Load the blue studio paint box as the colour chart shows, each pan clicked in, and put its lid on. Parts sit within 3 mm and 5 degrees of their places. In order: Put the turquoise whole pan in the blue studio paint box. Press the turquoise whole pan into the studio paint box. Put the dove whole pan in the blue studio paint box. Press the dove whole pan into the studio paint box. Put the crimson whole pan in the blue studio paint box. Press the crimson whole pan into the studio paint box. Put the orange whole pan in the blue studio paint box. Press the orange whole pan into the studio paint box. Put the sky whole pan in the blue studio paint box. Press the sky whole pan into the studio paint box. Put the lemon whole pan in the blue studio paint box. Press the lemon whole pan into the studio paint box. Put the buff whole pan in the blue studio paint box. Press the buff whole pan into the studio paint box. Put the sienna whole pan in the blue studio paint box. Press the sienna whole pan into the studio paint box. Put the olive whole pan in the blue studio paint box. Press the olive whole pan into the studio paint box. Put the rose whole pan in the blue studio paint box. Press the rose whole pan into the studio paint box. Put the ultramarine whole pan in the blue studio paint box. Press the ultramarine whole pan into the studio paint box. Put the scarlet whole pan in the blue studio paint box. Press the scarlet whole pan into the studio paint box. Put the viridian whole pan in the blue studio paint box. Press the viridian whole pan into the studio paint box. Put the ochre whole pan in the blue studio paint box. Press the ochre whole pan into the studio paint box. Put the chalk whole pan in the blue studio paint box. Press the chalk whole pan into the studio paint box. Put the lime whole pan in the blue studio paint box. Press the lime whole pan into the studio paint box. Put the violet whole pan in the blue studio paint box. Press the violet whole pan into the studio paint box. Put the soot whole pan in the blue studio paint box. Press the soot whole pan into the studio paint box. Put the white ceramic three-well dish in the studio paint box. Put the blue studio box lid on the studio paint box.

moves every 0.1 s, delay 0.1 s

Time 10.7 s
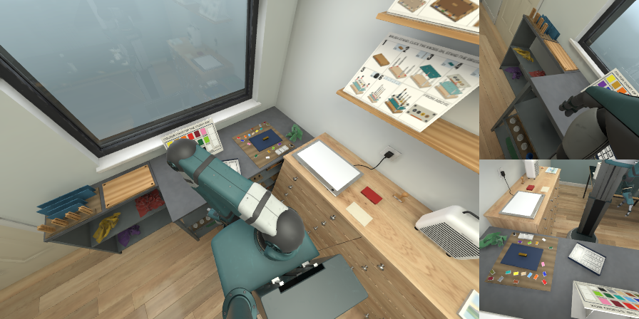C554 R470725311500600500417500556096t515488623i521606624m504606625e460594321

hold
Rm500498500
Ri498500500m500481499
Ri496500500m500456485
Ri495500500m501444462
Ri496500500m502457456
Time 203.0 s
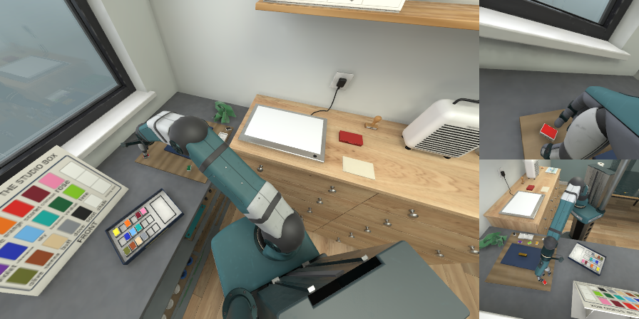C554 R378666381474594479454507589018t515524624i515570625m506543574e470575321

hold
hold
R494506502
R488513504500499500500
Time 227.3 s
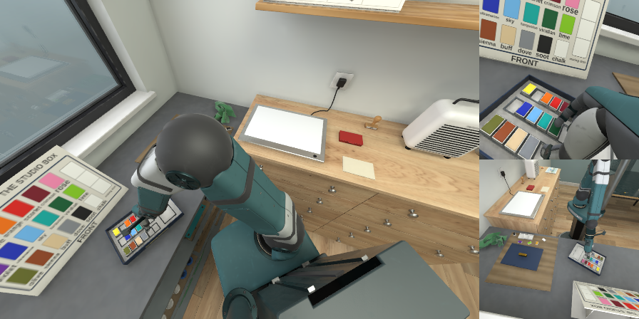C554 R406668291486592463427515566019t515523624i516571626m506543574e485544284

R499509501
R500511500i499502500
R500512499i499504501
Ri498506501
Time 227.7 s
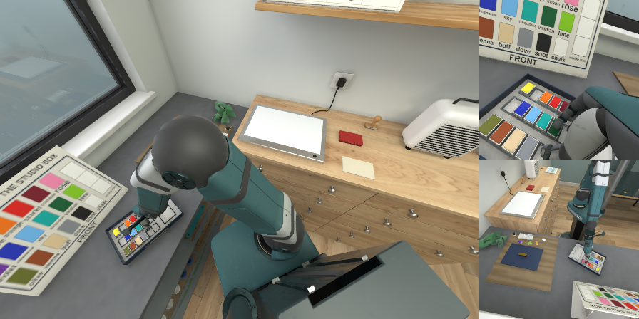C554 R405670292485592464427514567017t515523624i516566624m506543574e483545285

Ri498508502
Ri498510502
Ri497511502
R503503498i497513502
R504490500500499497500i497514503
R508482511503497496500t500496500i497518502
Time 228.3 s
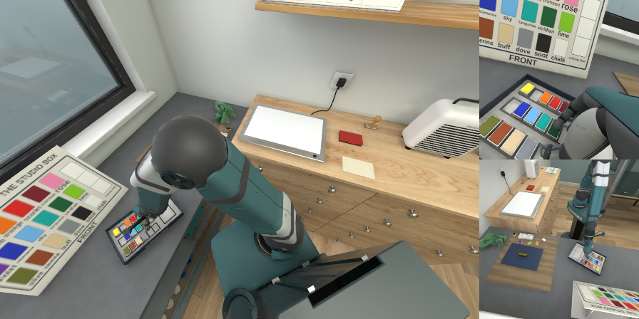C554 R405670292485592464427514567017t515523624i516566624m506543574e484545285

R513481529507495495500i499509500
R520487544510493494500i501498499
R523493554512492493500i502493499
R526497559513491493500
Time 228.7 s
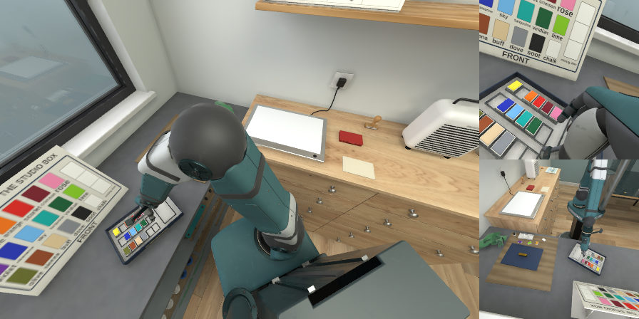C554 R411664302493595471424514563028t515520624i514581626m506543574e491541287

R528499561514491494500
R529500562514491494500
R529500562514491494500
R529500563514491494500
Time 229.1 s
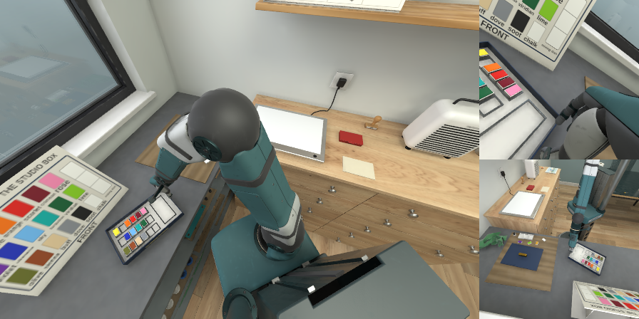C554 R423663329505599491416509554025t515519624i515575625m506543574e496541295

R529500562515491495500
R530501562516490495500
R531501562518490495500
R531501562519490495500
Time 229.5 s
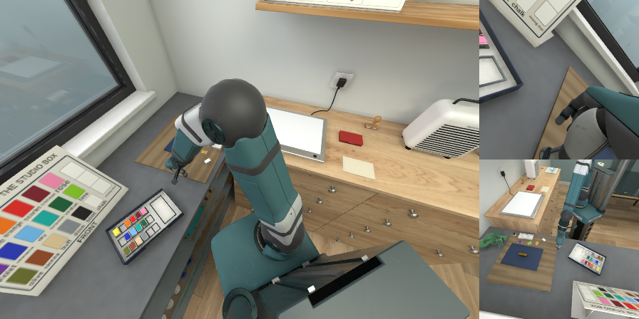C554 R433663350512599510411506545025t515519624i515575625m506543574e498541300

R531501562521489495500
R529503557522489494500
R527504551522491495500
R522506540520493496500
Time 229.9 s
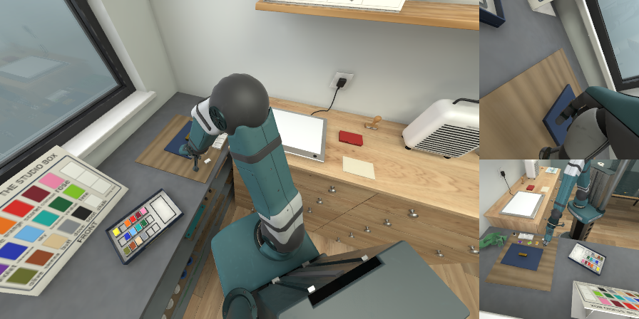C554 R444663375516591538406502533025t515519624i515575625m506543574e500543308

R516509529516495497500
R510510518511497498500
R505506508
hold
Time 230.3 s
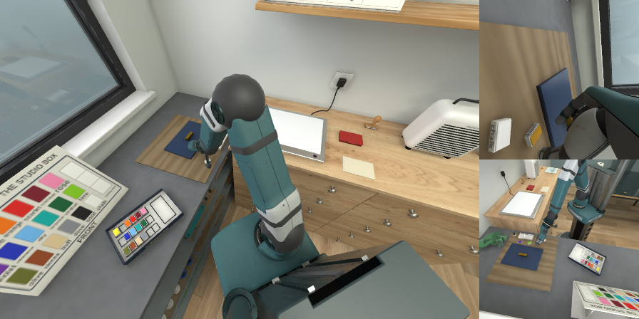C554 R451666388515579559403500525025t515519624i515575625m506543574e499548316

hold
R501500501
hold
hold
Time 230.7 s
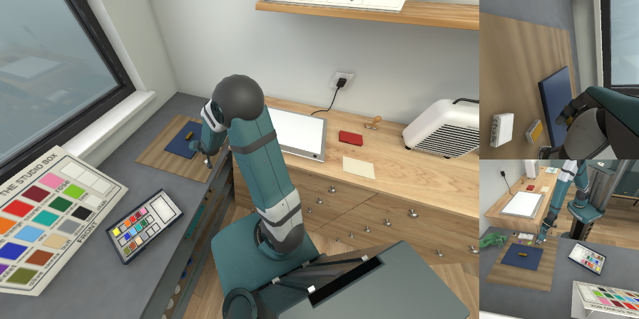C554 R451666389515579559403500525025t515519624i515575625m506543574e499548316

hold
hold
R500506498495504502500
R500513495490507503500
R500516496491506502500
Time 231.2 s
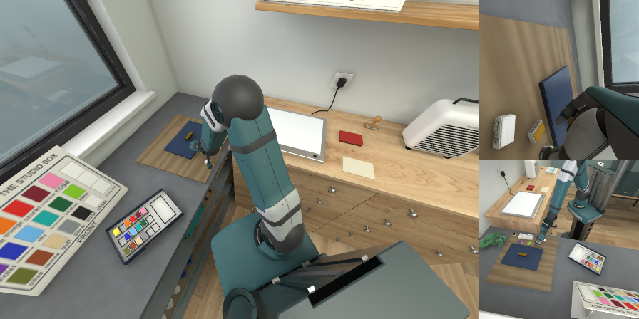C554 R452669388516583553405500530025t515519624i515575625m506543574e499548317

R500514498496503501500t500505500i500495500
R500509499t500500501i500499500
Rt500501500m500500499
R499500500t500504500i500496500m500501500
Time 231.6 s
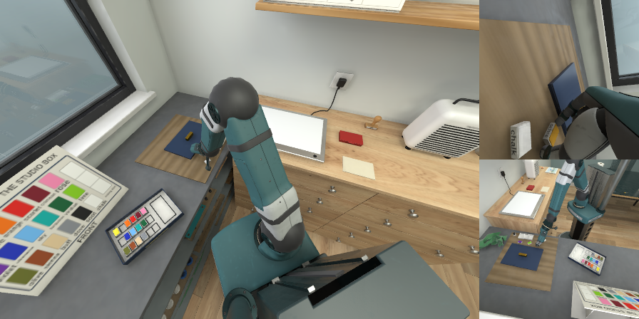C554 R452673387517585550405500532023t515520625i516574625m506543574e497550319

Rm500500501
Rm500500501
Rt500504500i500496500
Rt499500500i500499500m500500499
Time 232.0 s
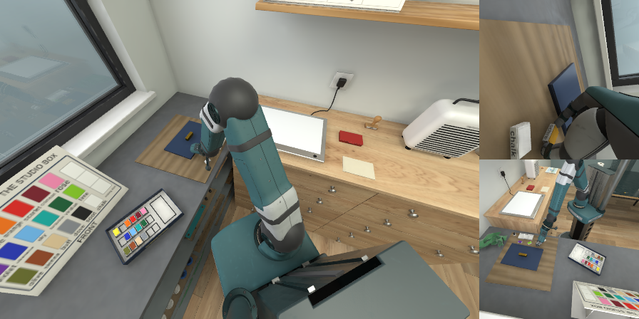C554 R451673387517585550405500532017t515525624i516569625m506543575e497550319

hold
Rt500501500i500499500m500500498
R500500500498501500500
R500499502491509504500
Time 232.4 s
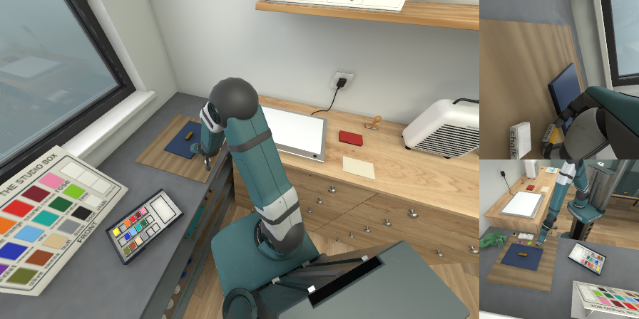C554 R451673387517585550405500532016t515525624i516569625m506543573e497550319

R500498504484517507500i499498500
R501498505481523510500
R501499504481525511500t500502500
R502500504483526512500
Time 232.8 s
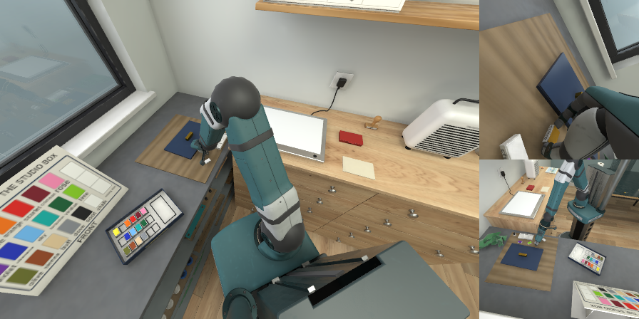C554 R452673387516595526416499555015t515525625i515568626m506543572e498550319

R502500504485526513500
R503500504487527514500
R503500503489527515500i501498499
R504501502491527516500
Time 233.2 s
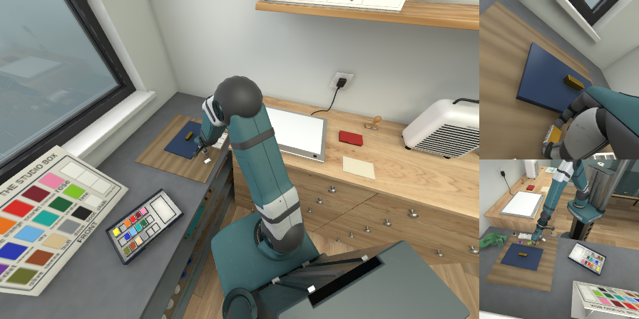C554 R452673388500600500446500584015t515526625i515568626m506543572e500551321

R504501501492527517500
R504501501493526519500
R505501500495526520500
R505502500497525521500
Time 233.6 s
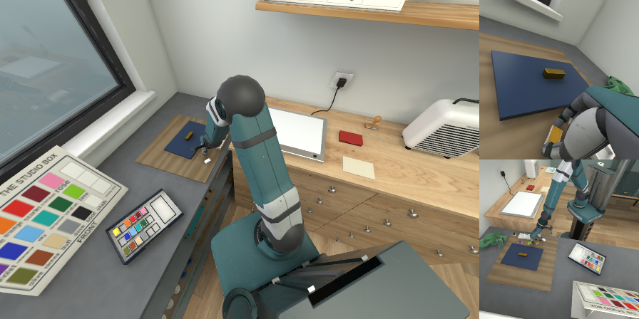C554 R452673388476597494476500597015t515526625i516568625m506543572e501551321

R505502499498524523500
R505503499500522524500
R505504498501519523500
hold
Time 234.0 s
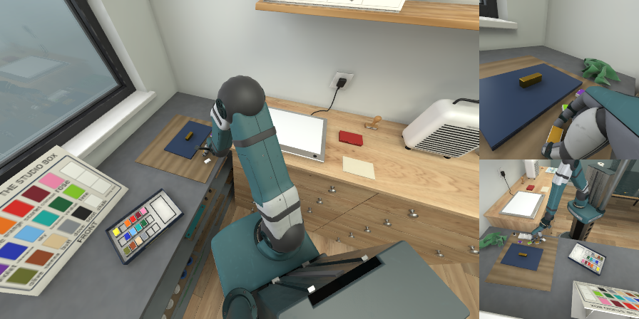C554 R453674388446584505509500600015t515526625i516568625m506543572e501552323

R500502500500501501500
R499502501500497496500
hold
hold
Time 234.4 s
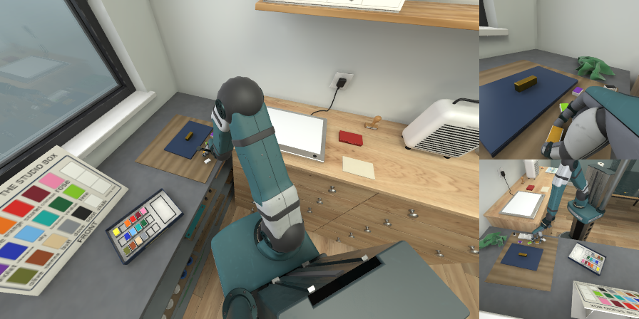C554 R453674388442581507512500599015t516526625i516568625m506543572e500553324

Rt499503499i500497500
R500500501t499506498i500493499m500500498
R500495501t499507498m500500497
R500488501m500500497
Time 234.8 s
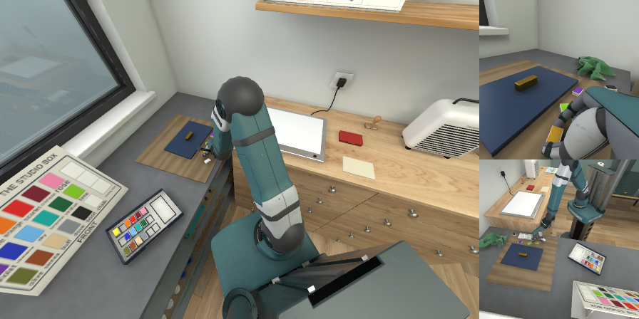C554 R453674388443582507512500599014t515526624i515567625m506543571e501553324

R500483500t500506499i501495499m500500497
R500483500i501494499m500500497
R500489500m500500497
hold
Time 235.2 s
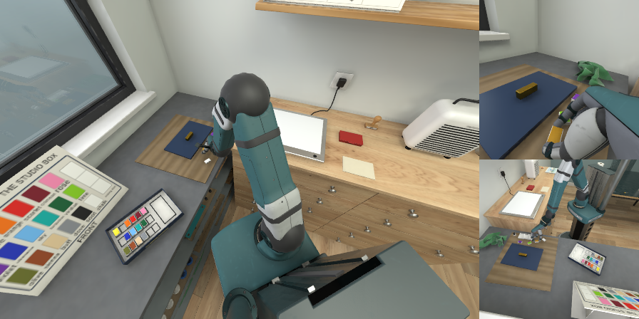C554 R453667388443582507512500599014t515526624i515567625m506543567e503549320

hold
Rm500501499
Rm500501499
hold
Rm500500499
R499500499
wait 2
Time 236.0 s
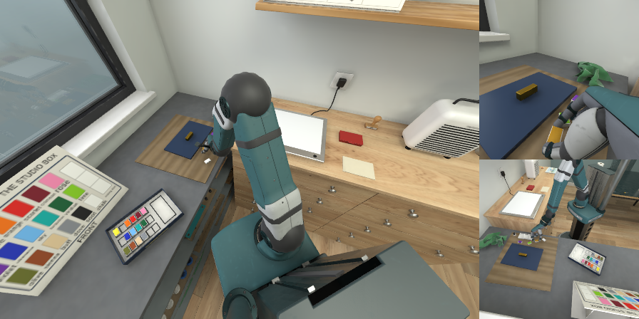C554 R453667388443582507512500599014t515526624i515567626m506544565e503548320

hold
R495495492500498500500
R488490483500496500500
R477490469500492500500
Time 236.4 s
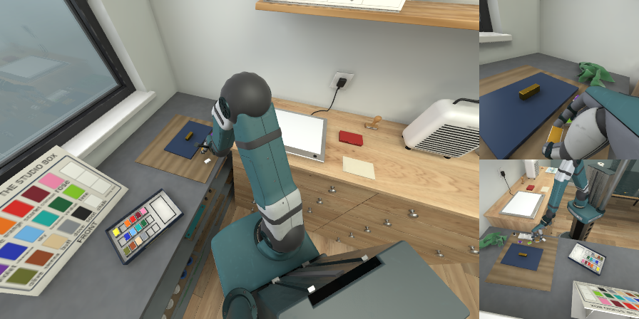C554 R451665385443582506509500600014t515526624i515567626m506544565e503547317

R469495458500489500500
R463499451499487500500
R460499448499486500500
R459500446500486500500
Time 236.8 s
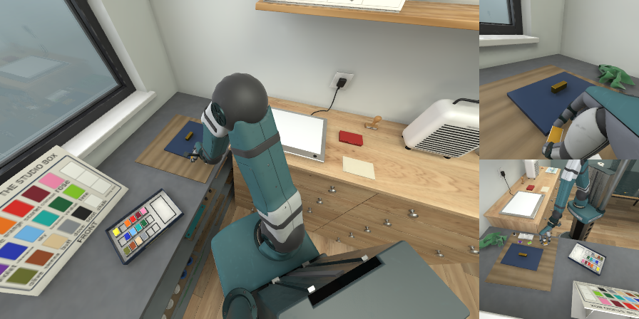C554 R437664367443582496493500600014t515526624i515567626m506544565e499545310

R459500446500485501500
R459500445500485501500
R458500445499485500500
R458500445499485500500
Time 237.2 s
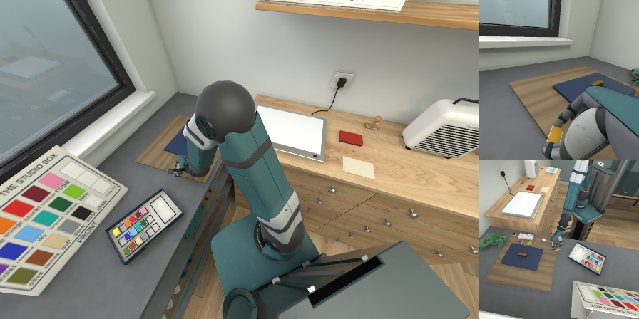C554 R422664345445582484473500596014t515526624i515567626m506544565e493544303

R458500444499485501500
R458499444500485501500
R458499444500485501500
R459500444499486500500
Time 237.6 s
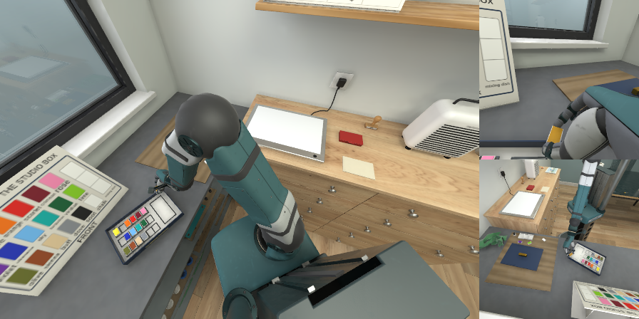C554 R405664324449582473453500588014t515526624i515567626m506544565e486546296

R459500444499486500500
R459500445499487501500
R461501446500488501500
R466502453500489501500
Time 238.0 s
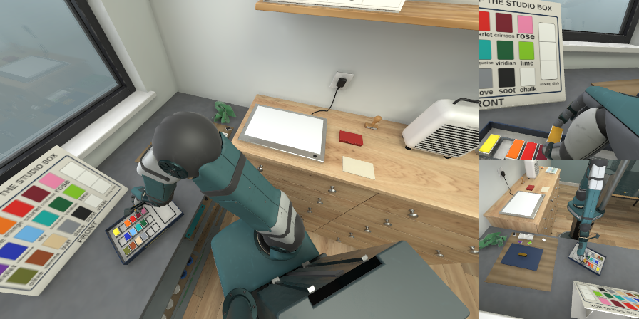C554 R390664302454581464438500579014t515526624i515567626m506544565e479549289

R472504462500492500500
R481511474499495500500
R489515483499497500500
R495512492
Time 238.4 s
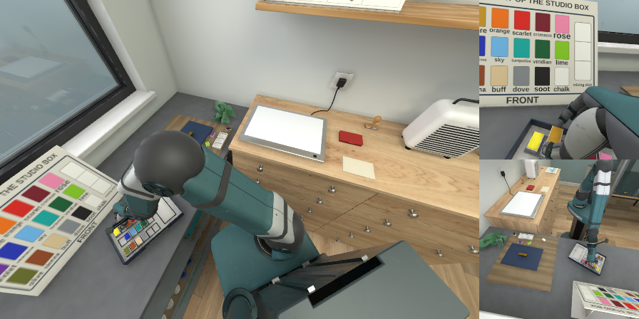C554 R381668291458581460432500573014t515526624i515567626m506544565e473553285

R498505496500499501500
R500500499
hold
R500501500
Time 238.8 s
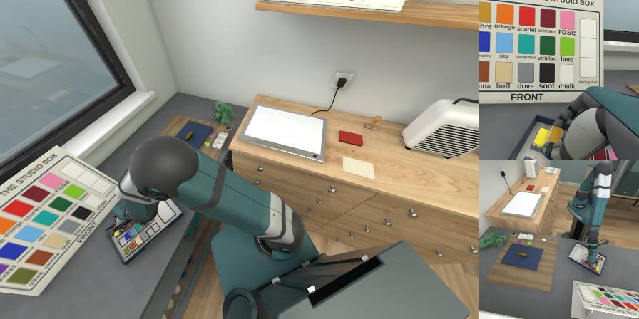C554 R381669290458581460431500573014t515526624i515567626m506544565e472554285

R501505500499501501500
R501509501498502502500
R501510501498502502500
R500507501
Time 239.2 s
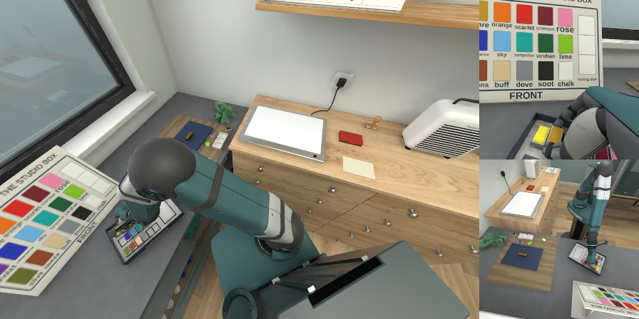C554 R381672290455580459432500574014t515526624i515567626m506544565e470556285

R500504500
hold
hold
Rt500503499i500497499
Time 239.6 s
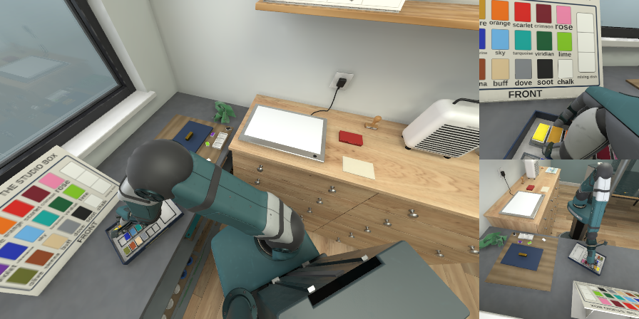C554 R381673290455579459433500574014t514526624i516567625m506544565e469557285

R501500500t500501500i499500500
Rt500498500i500502500
Rt500497500i500504500
hold
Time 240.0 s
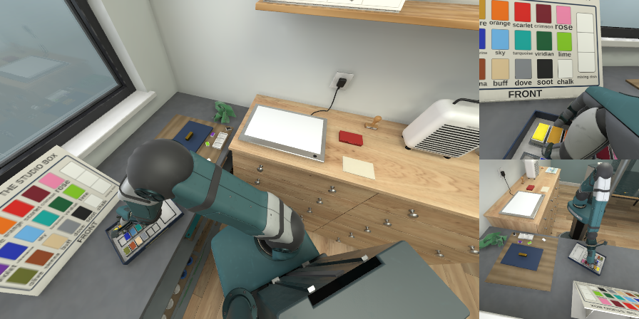C554 R381673290455579459433500574016t514525624i515568626m506544565e469557285

hold
hold
Ri500503500
Rt500498500i500504500
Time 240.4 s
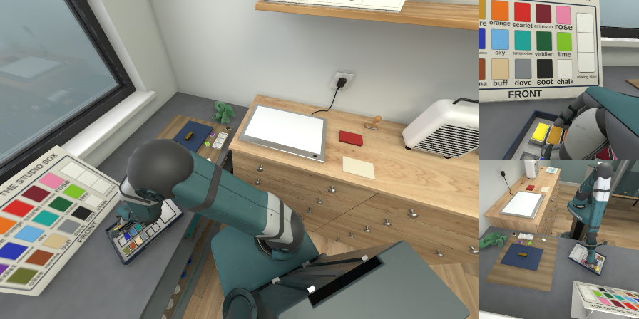C554 R381673290455579459433500574018t514524624i516569625m506544565e469557285

R500500499
R501495498499500499500i499504501
R502487497499500496500i499504501
R505484494499499491500
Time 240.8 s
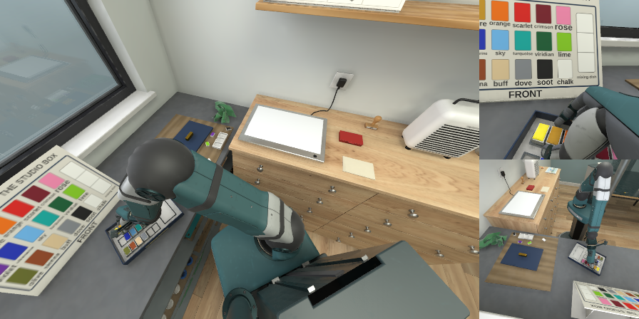C554 R382672290456580459433501574020t514523624i515572626m506544565e470556285

R509488490499497484500i500499500m500500502
R509495491499497483500m500499505
R505502495t501500500i500498499m500499507
R501506499m500500506
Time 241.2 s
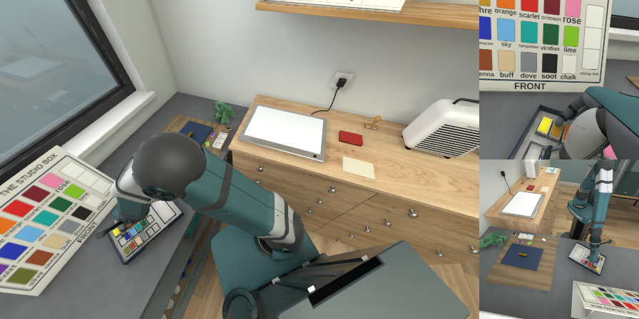C554 R385668287472586457432515572021t514522624i515572626m506543568e475551283

R499508500i500499500m500500504
R499509501
R500511500t500501500m500500502
R500512499i499504501
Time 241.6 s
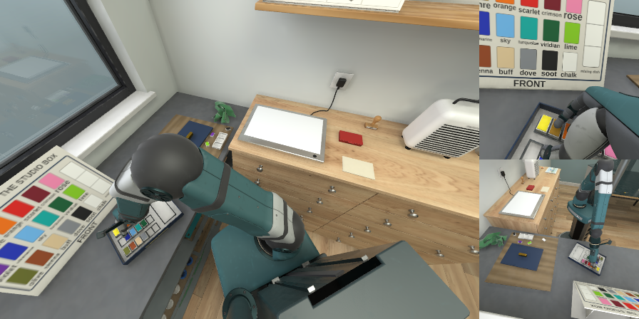C554 R384670287472586457432514572018t515522624i516567624m506543573e473552284

hold
Ri498507502
Ri497509502
Ri497510502
R503503498499500497500i497511502
R505490501500500497500i496512502
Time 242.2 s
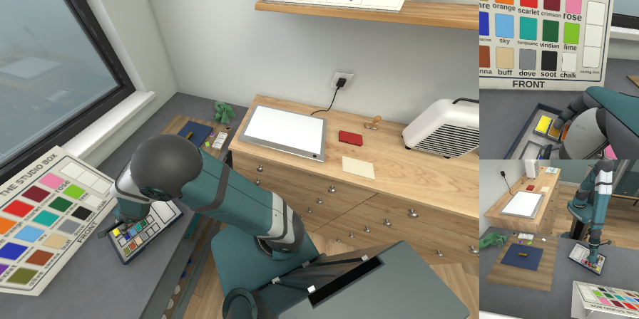C554 R384670288472586457432514572017t515523624i516567625m506543574e474552284

R512482511502499496500t500501500i498506501
R524481527505498495500i499500500
R535487539508498493500i501495499
R541493548509497492500
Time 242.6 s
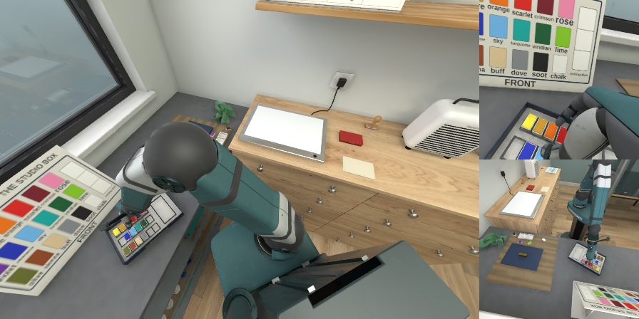C554 R392664295478589461432514572020t515523624i514574626m506543574e480548285

R545497552509498492500
R547499554509498493500i501498500
R547499554509499493500
R547499555508500493500i500499500
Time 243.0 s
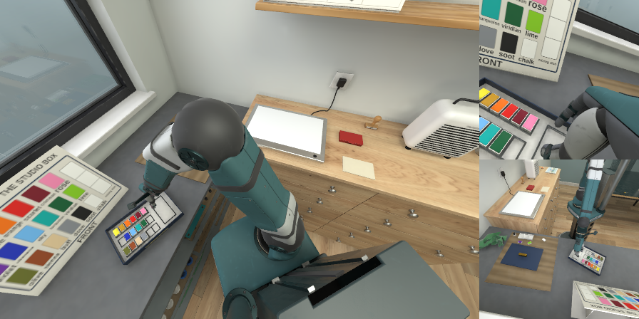C554 R410663315488595472431512571018t515523624i515571625m506543574e490543290

R548500555508501493500
R548500556508501494500
R548500556508501494500
R549500556508501494500
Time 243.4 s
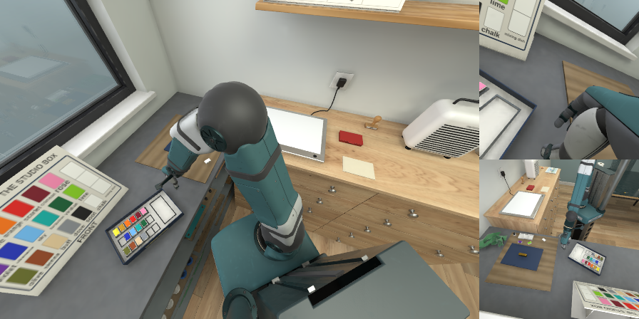C554 R431663339497599483433510573018t515524624i515570625m506543574e500540297

R549500556508502494500
R549500557508502494500
R547501554507502494500
R543501549507501494500
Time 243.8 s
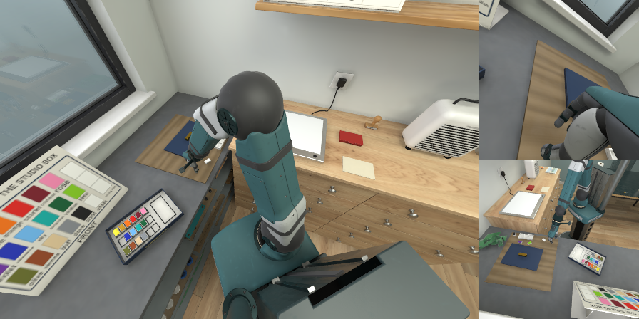C554 R448663357504600492435509576018t515524624i515570625m506543574e504539301

R536504540506501495500
R527509529505501497500
R517510519503500498500
hold
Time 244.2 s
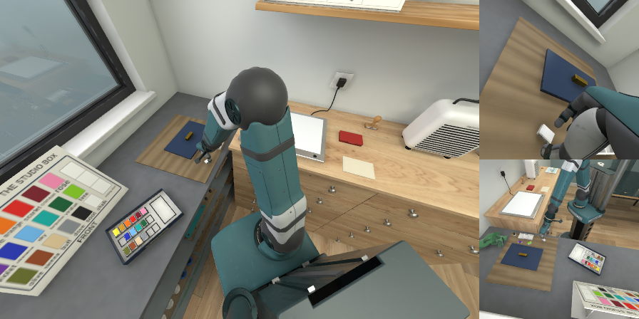C554 R460666371509600498437507577018t515524624i515570625m506543574e507541307

R504501503
R502500501
hold
hold
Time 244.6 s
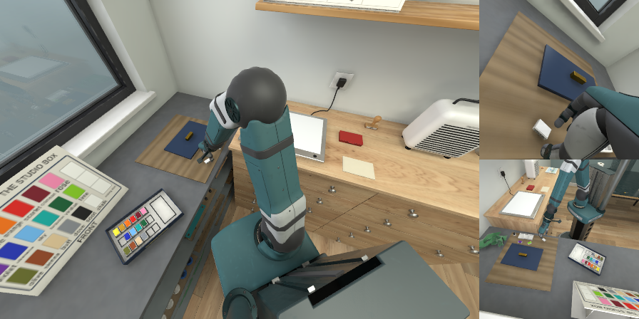C554 R461666373510600499436507577018t515524624i515570625m506543574e507541309

R494506501500499500500
R488513502500498500500
R489517502
R495516501t500505500i500495500
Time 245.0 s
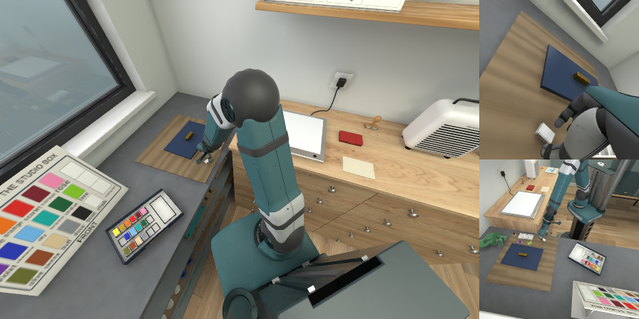C554 R459670373510599499435507576018t515524624i515570625m506543574e505543311

R499509499t500509500
Rt500504500i500495500
Rt500504500i500495500
R500500500t500501500i500497500
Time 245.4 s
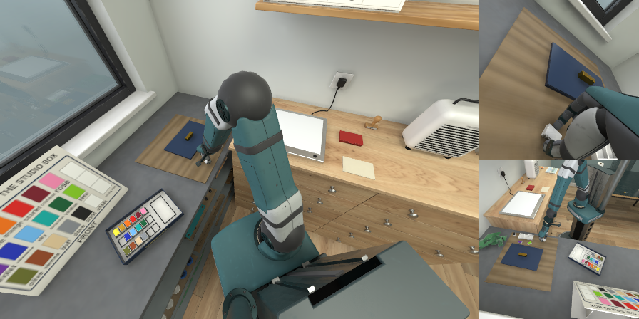C554 R458673373510600499435507576009t515530624i515565626m506543574e502545314

Rt500501500i500499500m500500499
Rt500503500i500497500m500500501
Rt500501500m500500499
R500500500501498499500
R499500499505489495500
